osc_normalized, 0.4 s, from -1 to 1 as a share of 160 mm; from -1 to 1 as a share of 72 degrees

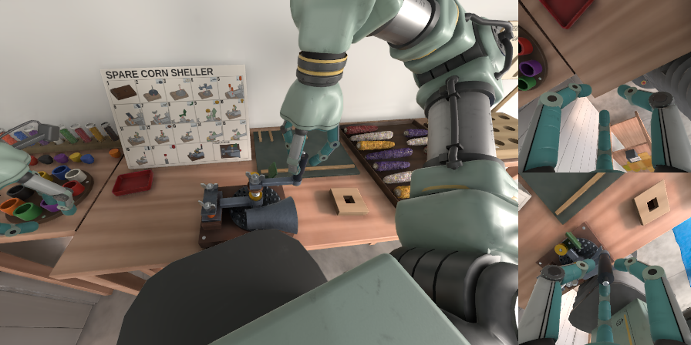R 302 -202 194, -2 -2 -100, -99 -15 2, 34, tips 0 -25 146, 22 12 147, -22 13 147. L 395 267 148, 1 0 -100, -27 -96 -1, 45, tips 0 30 146, 27 -15 147, -26 -16 146. Base. Head -22 47. Camera 98 -30 429, 63 -26 -73, -37 -93 0

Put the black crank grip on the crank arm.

[0.017, -0.011, 0.222, 0.000, 0.000, 0.000, 0.71, 0.000, 0.022, -0.006, -0.033, -0.017, -0.013, 0.030, -0.021, -0.013, 0.000, 0.000, 0.000, 0.000, 0.000, 0.000, 0.37, 0.000, 0.000, 0.000, 0.000, 0.000, 0.000, 0.000, 0.000, 0.000, 0.000, 0.000, 0.000, 0.000, 0.000]
